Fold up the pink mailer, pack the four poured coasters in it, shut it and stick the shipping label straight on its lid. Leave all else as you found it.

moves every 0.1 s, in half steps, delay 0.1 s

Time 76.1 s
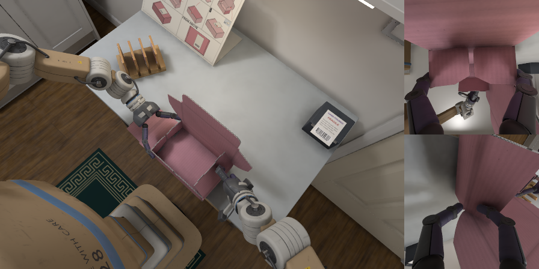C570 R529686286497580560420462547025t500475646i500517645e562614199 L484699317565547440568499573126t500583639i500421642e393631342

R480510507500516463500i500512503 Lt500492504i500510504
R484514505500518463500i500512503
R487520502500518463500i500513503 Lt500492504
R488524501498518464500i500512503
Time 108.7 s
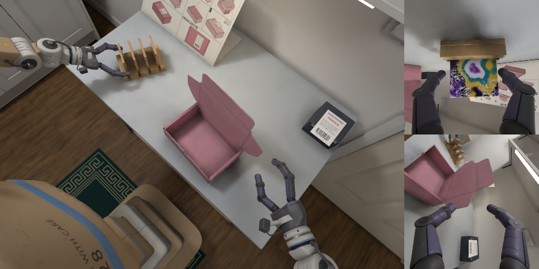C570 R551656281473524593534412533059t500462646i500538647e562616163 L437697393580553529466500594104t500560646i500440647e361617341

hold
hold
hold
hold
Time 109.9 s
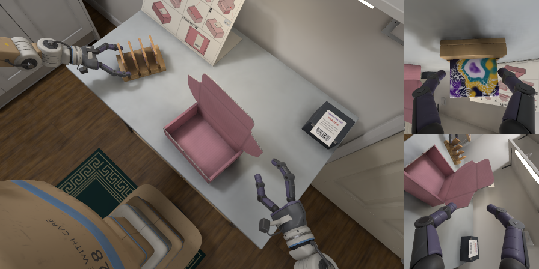C570 R551656281473524593534412533059t500462646i500538647e562616163 L438697393580553529466500594103t500560646i500440647e361617341

Lt500488500i500512500
Lt500503500i500501500
Lt500501501i500506501
Lt500495501i500512501
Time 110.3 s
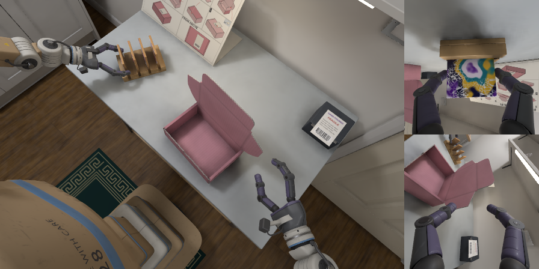C570 R551656281473524593534412533059t500462646i500538647e562616163 L438697393580553529466500594089t500553646i500447647e361617341

Lt500491501i500515501
Lt500488499i500518499
Lt500487499
hold
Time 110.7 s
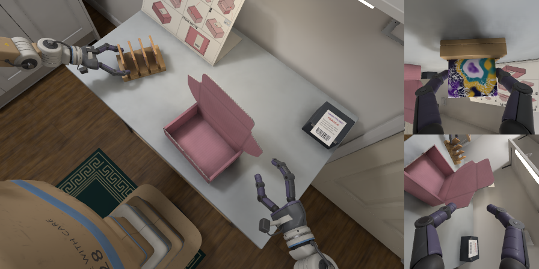C570 R551656281473524593534412533059t500462646i500538647e562616163 L438697393580553529466500594085t500552647i500451647e361617341

L498496497
L498484497
L499474498502502499500
L499466498
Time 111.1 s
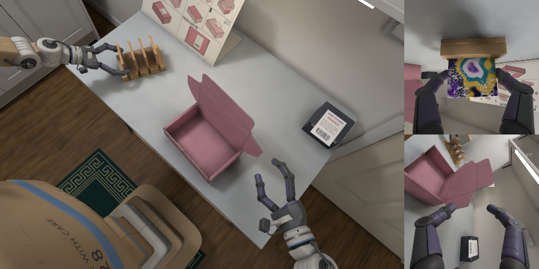C570 R551656281473524593534412533059t500462646i500538647e562616163 L438695393580553529466500594085t500551646i500450647e359615341

L498460497
L498440491498500501500
L509432476498496504500
L538448447494488509500e477462492
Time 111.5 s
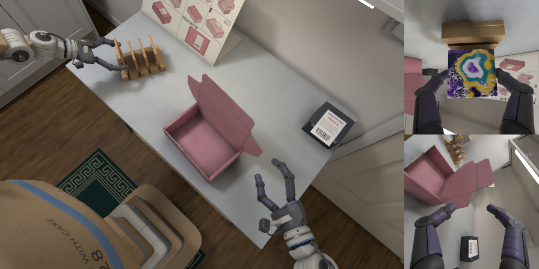C570 R551656281473524593534412533059t500462646i500538647e562616163 L437684392579553529466500594084t500551646i500451647e352609338

L563468424491482514500t500488499i500514498
L581480411489480518500t500491499i500507499
L586484407489480518500t500493499i500502500
L586484405489478518500t500495500i500500501
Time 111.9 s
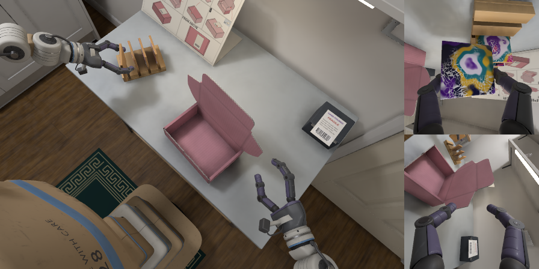C570 R551656281473524593534412533059t500462646i500538647e562616163 L451678376569563535454502589068t500545646i500461646e357605341

L586484405488478521500t500497500i500499501e627470548
L585486406488478521500t500498500e668452543
L584486411490478520500t500498500i500501500
L584490411490482520500t500499500i500501500
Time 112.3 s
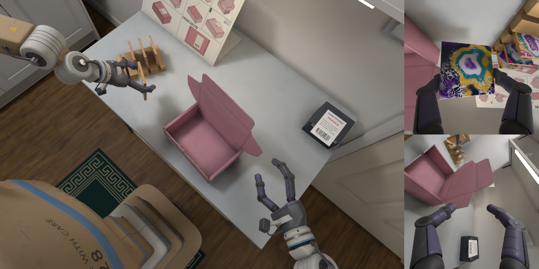C570 R551656281473524593534412533059t500462646i500538647e562617163 L470675355552576539439501579072t500545646i500457646e387597349

L585494410487486519500
L583504410484492522500i500501500
L583510407482496523500t500499500e642482443
L580514409481500521500i500500501e624492436
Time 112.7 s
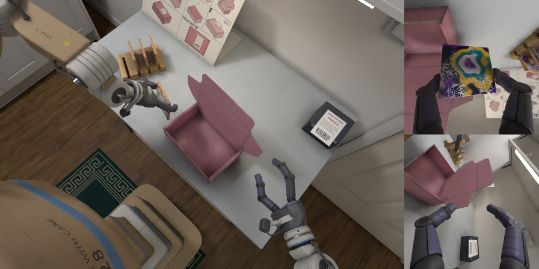C570 R551656281473524593534412533059t500462646i500538647e562616163 L486675339540585534435500576073t500545646i500456646e422592341

L579520412483500520500i500498500e611502428
L579534418483500520500t500502500i500497500e599516422
Re502496503 L570540429483500517500
L539526459490500510500
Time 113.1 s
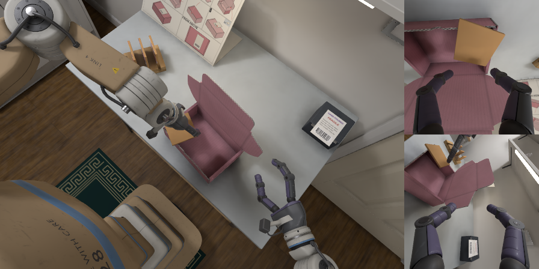C570 R551656280473524593535412533059t500462646i500538647e562616163 L504681319524595522434499575075t500546646i500455646e443595325

hold
hold
L496500501
hold
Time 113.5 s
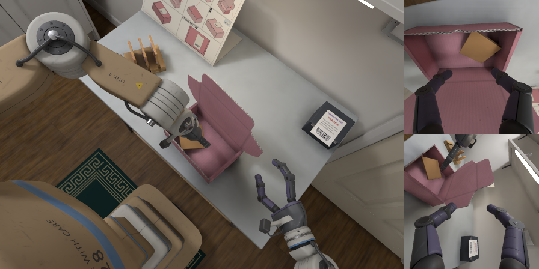C570 R551656281473524593534412533059t500462646i500538647e562616163 L506682317523595521434500575076t500547646i500454646e445595323

L498504501500506500500t500508500i500492500
L499516508498524504500t500512500i500488500
L499526516496540508500
L500530517494548509500
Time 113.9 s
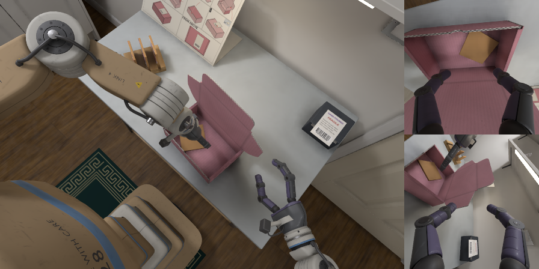C570 R551656280473524593535412533059t500462646i500538647e562616163 L506685319523596516447499585096t500557646i500445647e444596325

L501528514494548509500
L501528514496548508500
L499532513498542507500
L499544508498528504500
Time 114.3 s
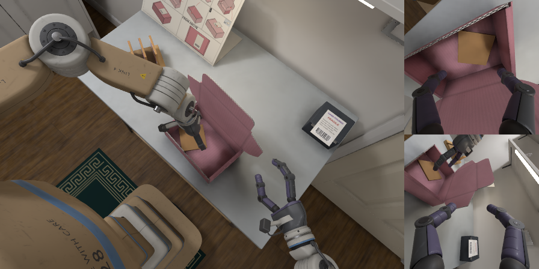C570 R551656280473524593535412533059t500462646i500538647e562616163 L507691322520598505477500597099t500558646i500443646e444599325

L498556504498516504500
L498560501
L497556500
L497546500
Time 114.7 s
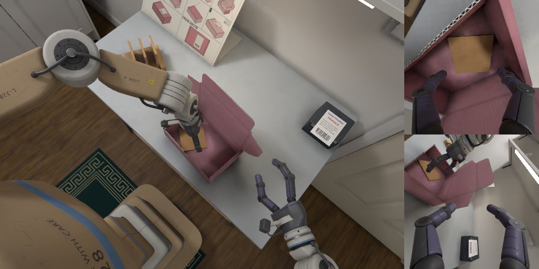C570 R551656280473524593535412533059t500462646i500538647e562616163 L507703322518598503485500599100t500558646i500443646e446607322

L497534500
L497518500
hold
hold
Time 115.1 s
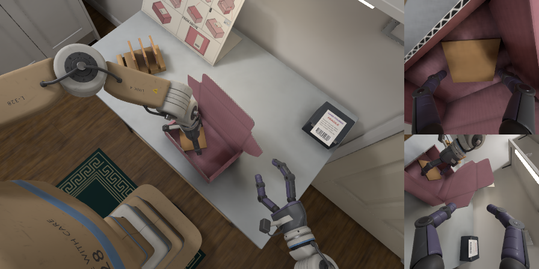C570 R551656280473524593535412533059t500462646i500538647e562616163 L507707322519598503484500599100t500558646i500443646e447610321

hold
L497502500
Lt500496500i500503500
Lt500490500i500506500
L496500498t500495501i500507501
Lt500493501i500511501
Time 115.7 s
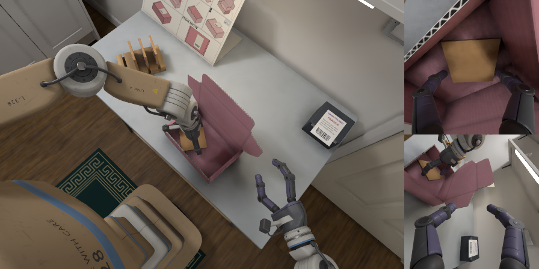C570 R551656280473524593535412533059t500462646i500538647e562616163 L507707322519598503484500599089t500552646i500446646e447610321

Lt500493501i500514501
Lt500492500
Lt500491500i500513500
Lt500491499
Lt500490499i500514499
L500502500500488497500
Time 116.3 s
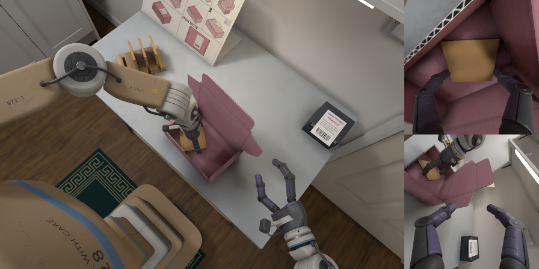C570 R551656280473524593535412533059t500462646i500538647e562616163 L507707322519598503484500599085t500550646i500449647e447610321

L507502500502474493500t500491500
L509502498502464493500
L510502497502462493500
L512502499504460492500
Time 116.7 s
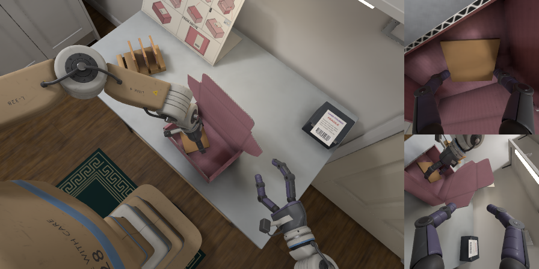C570 R551656280473524593535412533059t500462646i500538647e562616163 L509707322521597509463500593084t500551646i500450647e447612320

L512502499504462492500
L510502497502462493500i500512500
L512500499504462495500t500494500i500508500
L507500500504472495500
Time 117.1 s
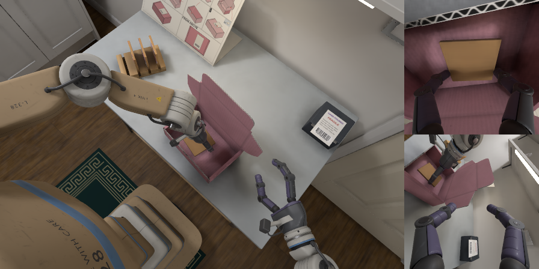C570 R551656280473524593535412533059t500462646i500538647e562616163 L512707322522596517438500579085t500551646i500450647e449615316

L502502499
hold
L497502500500500500500
hold
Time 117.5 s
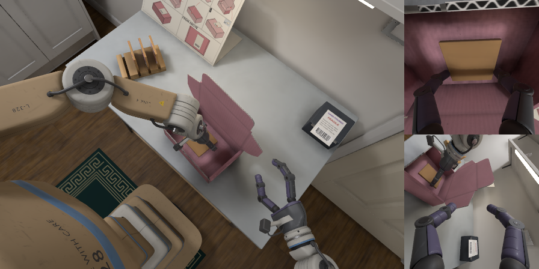C570 R551656280473524593535412533059t500462646i500538647e562616163 L513707322522596519434500575085t500551646i500449646e450615315

hold
L497500500t500497500i500504500
Lt500501500i500499500
L497496500t500503500i500497500
L496492498t500505500i500495500
L485460493t500510500i500490500e491464522
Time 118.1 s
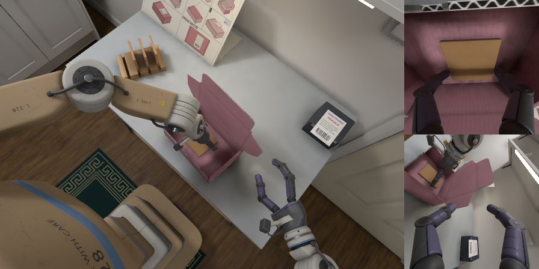C570 R551656280473524593535412533059t500462646i500538647e562616163 L513705322522596519434500575092t500555646i500446646e450614315

L471416487i500492500e481434541
L459392488502500496500t500505500e471422551
L451394494505500494500
L437422522510500490500
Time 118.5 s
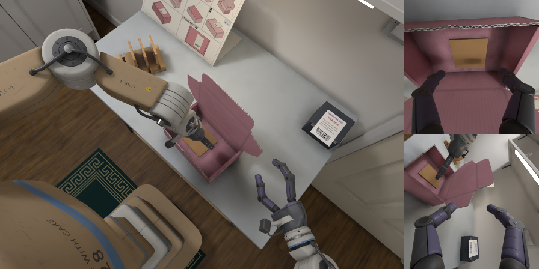C570 R551656280473524593535412532059t500462646i500538647e562616163 L504684320526594522435500576106t500561646i500439647e444601326

L420458556514500485500
L411480582517500480500
L409488592517500480500e386492571
L407490593517500480500e373498563
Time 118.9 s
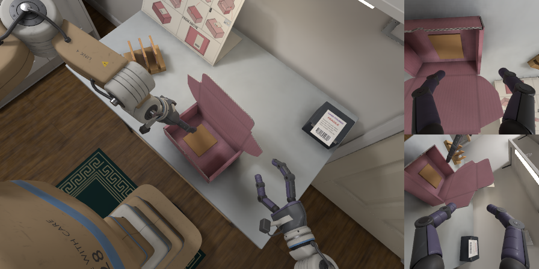C570 R551656281473524593535412533059t500462646i500538647e562616163 L489679335537587532435500576106t500561646i500439647e423597341

L410492591517502480500e358506550
L406498589515508479500e325522542
L400502583513516481500e297530515
L391506582513522481500e280536488
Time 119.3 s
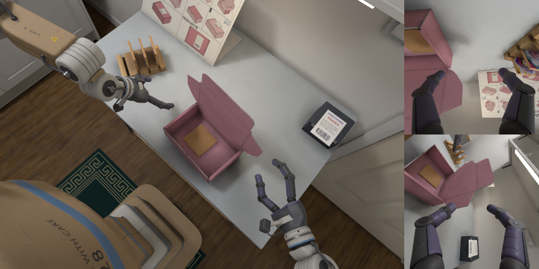C570 R551656281473524593535412533059t500462646i500538647e562616163 L470678354551577538439501579106t500561646i500439647e388601349

L392504579512526479500e301528455
L392504579512530479500
L394504582513530478500
L403512584512528479500
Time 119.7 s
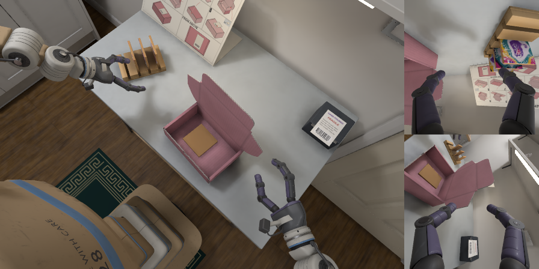C570 R551656280473524593534412533059t500462646i500538647e562616163 L449678370568566533456501590106t500561646i500439647e352605339

L417520586510524480500
L442534587510516483500
L472548587508506484500
L493542562
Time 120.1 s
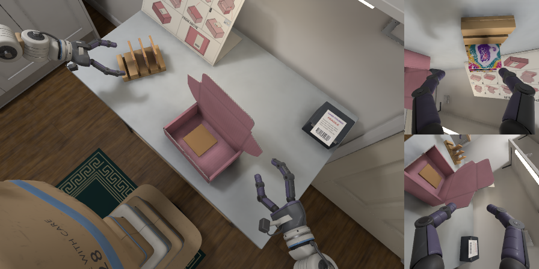C570 R551656281473524593534412533059t500462646i500538647e562616163 L436685389579555528467500594106t500561646i500439647e352609338

L501520524502500496500
hold
hold
hold
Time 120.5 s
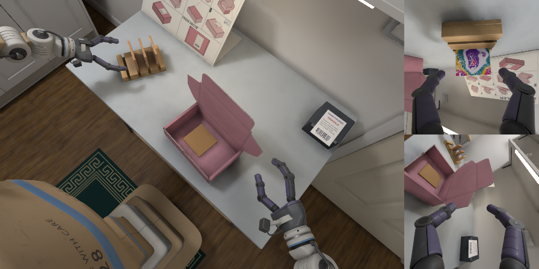C570 R551656281473524593534412533059t500462646i500538647e562616163 L436687393580553528467500594106t500561646i500439647e355611339

L500502497
hold
L502502496
hold
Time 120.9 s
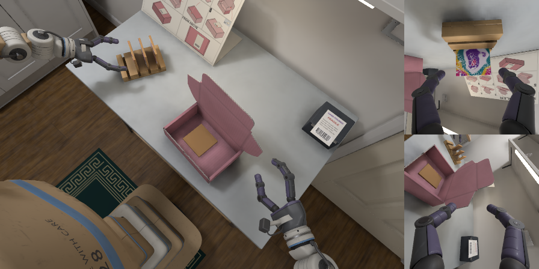C570 R551656281473524593534412533059t500462646i500538647e562616163 L437687392580553528467500594106t500561646i500439647e355611339

hold
hold
L515520507t500499500i500501500
L531538515
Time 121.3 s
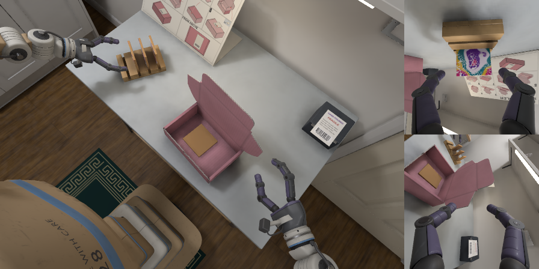C570 R551656281473524593534412533059t500462646i500538647e562616163 L439690393580553528467500594105t500561646i500440647e356612340

L536542516
L532534514
L524526509
R498500497 L520518507
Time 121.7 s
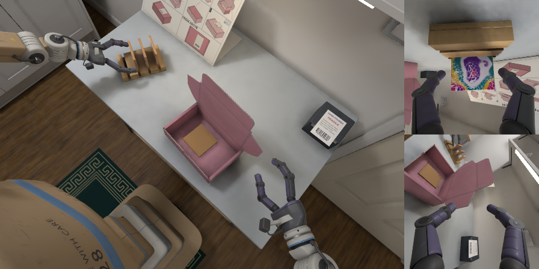C570 R551656281473524593534412533059t500462646i500538647e562616163 L445696396580553528467500594104t500561646i500440646e365619342

L512512503500498500500
hold
hold
hold
hold
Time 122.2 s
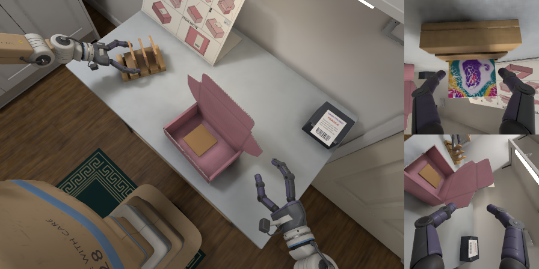C570 R551656281473524593534412533059t500462646i500538647e562616163 L446697397580553528466500594104t500561646i500440646e367620343

hold
L497500500
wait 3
L499500498t500489500i500512500e506494505
hold
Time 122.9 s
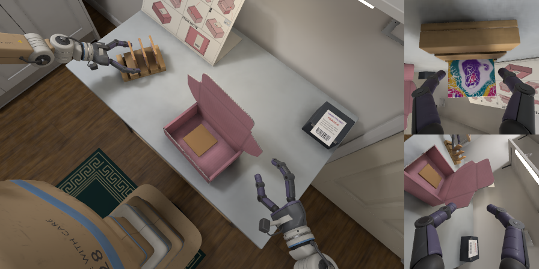C570 R551656281473524593534412533059t500462646i500538647e562616163 L446697397580553529466500594100t500559646i500442647e367620343

L500498497t500490500i500512500
Lt500497500i500499500
Lt500502501i500506501
Lt500498501i500514500
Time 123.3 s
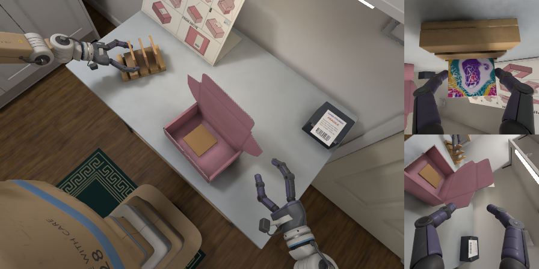C570 R551656281473524593534412533059t500462646i500538647e562616163 L446697397580553529466500594088t500552646i500447646e368619343

Lt500494501i500520500
Lt500491500i500516499
Lt500485500i500518499
L499502498t500485499
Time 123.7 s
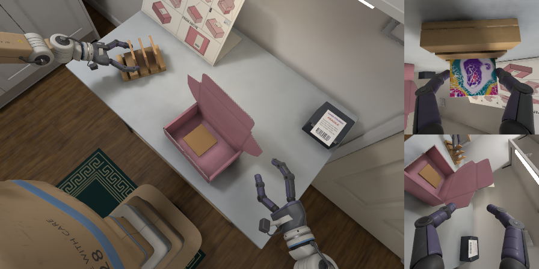C570 R551656281473524593534412533059t500462646i500538647e562616163 L446696397580553529466500594085t500553647i500452647e368619343

L499502498
Lt500488500
L499494498
L499480498
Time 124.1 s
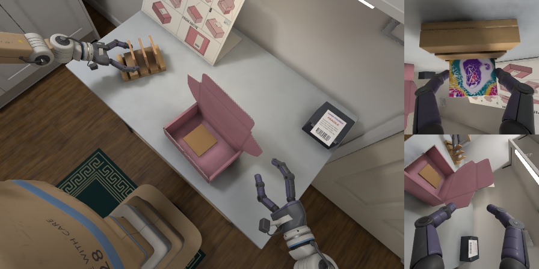C570 R551656281473524593534412533059t500462646i500538647e562616163 L446696397580553529466500594085t500553646i500452647e367619343

L499470498
L499466498
L500454493
L501434484498498501500
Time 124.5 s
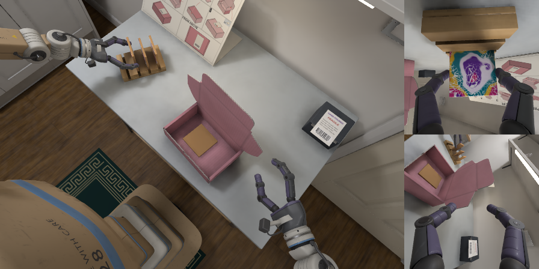C570 R551656281473524593534412533059t500462646i500538647e562616163 L446689397580553529466500594085t500553646i500452647e363614343

L518430457495492506500
L545452422491484514500
L568470393490478520500
L576480384488476521500e549472523
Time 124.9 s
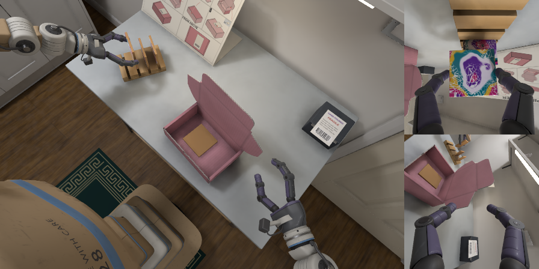C570 R551656281473524593534412533059t500462646i500538647e562616163 L454678383571561534456502590085t500553646i500452647e359606342

L578482380487474522500e586468536
L576484384487474522500
L578484386487476522500
L582484385487480522500
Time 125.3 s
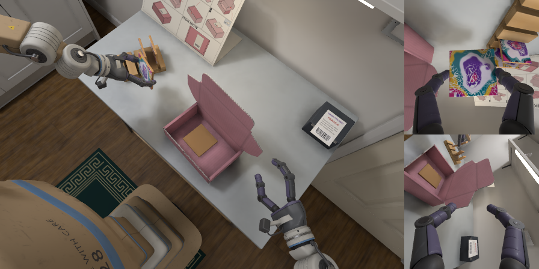C570 R551656281473524593534412533059t500462646i500538647e562616163 L469675359554575539441502580085t500553646i500452647e383600349

L582492392487484522500e706446480
L586502395482490523500
L589510395481494524500
L589514398481498524500
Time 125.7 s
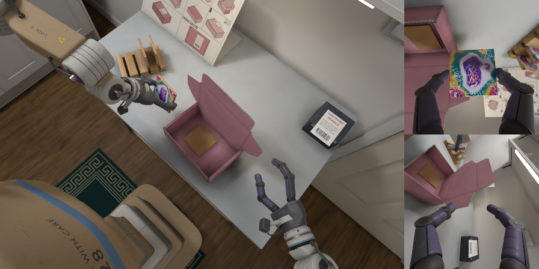C570 R551656281473524593535412533059t500462646i500538647e562616163 L485674340541584535435500576085t500553646i500452647e420592342

L588524403481500524500
L589538408479500523500
L568538428483500517500
L531520465
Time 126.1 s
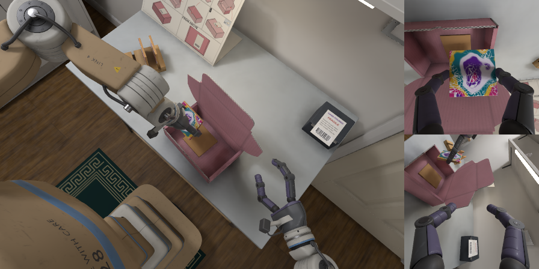C570 R551656280473524593535412533059t500462646i500538647e562616163 L503680320525594522434500575085t500553646i500452647e443596326

L506506491
L497502502499502498500
hold
hold
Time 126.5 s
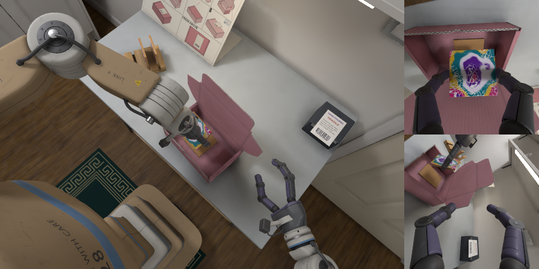C570 R551656281473524593534412533059t500462646i500538647e562616163 L506682318523595520435500576085t500553646i500452647e444597325

hold
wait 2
L496500501
L494500502
hold
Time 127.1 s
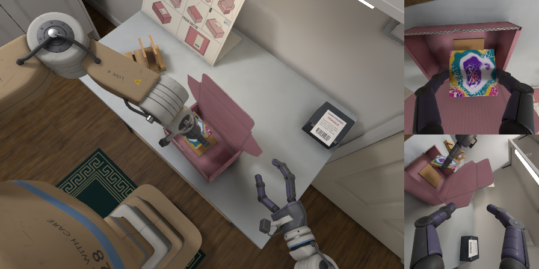C570 R551656280473524593535412533059t500462646i500538647e562616163 L505682318523595520435500576085t500553646i500452647e444597325

hold
hold
L500538497e511514492
L505574496500498500500
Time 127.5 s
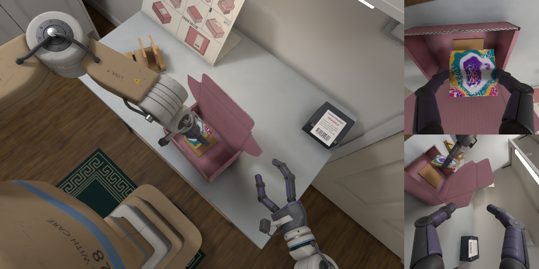C570 R551656280473524593534412533059t500462646i500538647e562616163 L506684318523595520435500576085t500553646i500452647e445598324

L506582498
L507570502
L508554507
L509544508
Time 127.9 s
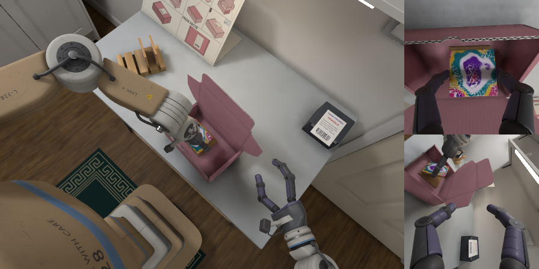C570 R551656280473524593535412533059t500462646i500538647e562616163 L508699319523595520434500575085t500553646i500452647e447608321

L509538508
L505534506
L501522504
hold
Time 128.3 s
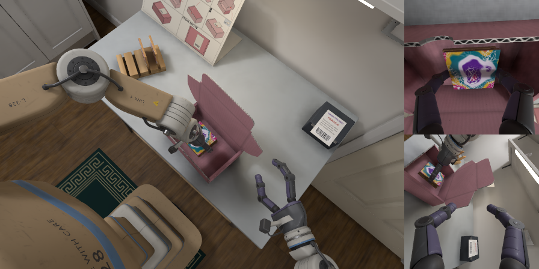C570 R551656280473524593535412533059t500462646i500538647e562616163 L509706320523595520434500575085t500553646i500452647e448612318

hold
L497502500
Lt500490500i500514499
Lt500497500i500505500
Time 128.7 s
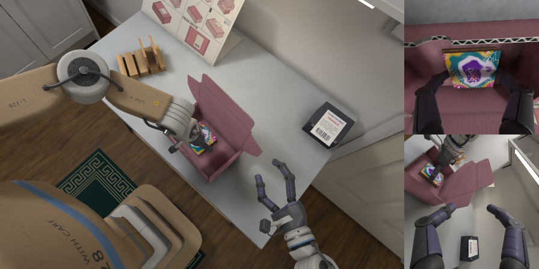C570 R551656280473524593535412533059t500462646i500538647e562616163 L509706320523595520434500575086t500553646i500451647e448612319

L497500500t500501500i500499500
L497496500t500503500i500497500
L496486498t500505500i500495500
L489446495t500510500i500488500
L480406493t500507500i500490500
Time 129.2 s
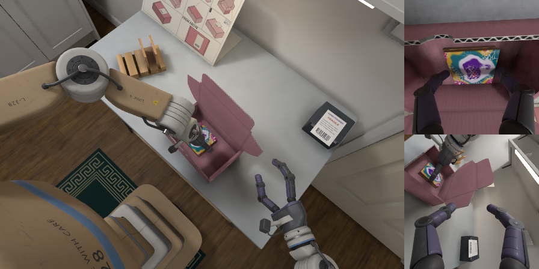C570 R551656280473524593535412533059t500462646i500538647e562616163 L509701320523595520434500575097t500559646i500446647e447609320

L469392498503500498500t500503500e476420538
L457402512505500494500
L438436541512500489500
L421468568515500484500
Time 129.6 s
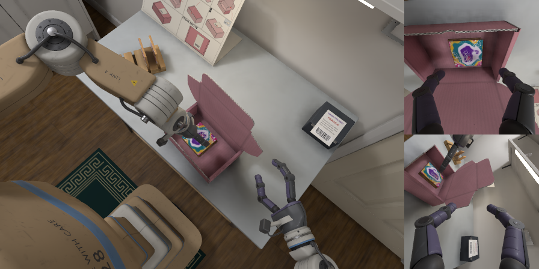C570 R551656280473524593535412532059t500462646i500538647e562616163 L499681325530592526434500575106t500562646i500439647e439596330

L413486584516500481500
L410488591517500480500e386494568
L413490591517500480500e379498559
L413492588517502480500e361504547
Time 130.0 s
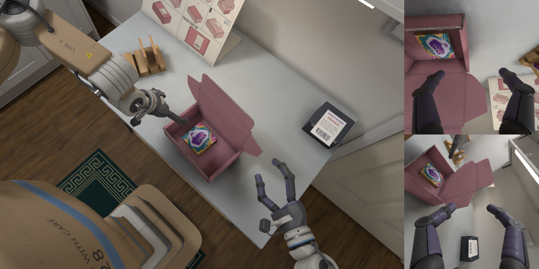C570 R551656280473524593534412533059t500462646i500538647e562616163 L481678344543583537435500576106t500562646i500439647e415595344

L412498589515510479500
L413502591513518481500
L411506592513524481500
L413506594512528479500
